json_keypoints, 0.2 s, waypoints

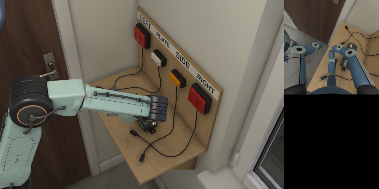R 370 103 214, -22 73 -65, 97 12 -19, 18, tips 0 -34 147, 7 5 147, -7 5 147. Base. Camera 108 -615 1109, 31 60 -73, 89 -46 0
{"arm": {"points": [396.0, 15.3, 292.2, 351.2, 100.3, 217.7, 388.6, 105.0, 210.6], "thumb": [0.0, -34.0, 146.7], "index": [7.5, 4.6, 147.1], "middle": [-7.5, 4.6, 147.1]}, "base": [0.0, 0.0, 0.000]}

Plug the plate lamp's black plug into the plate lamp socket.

{"arm": {"points": [415.5, 64.4, 278.4, 360.3, 140.6, 201.5, 396.0, 150.6, 195.0], "thumb": [0.0, -34.4, 146.7], "index": [7.4, 4.3, 146.7], "middle": [-7.4, 4.3, 146.7]}}
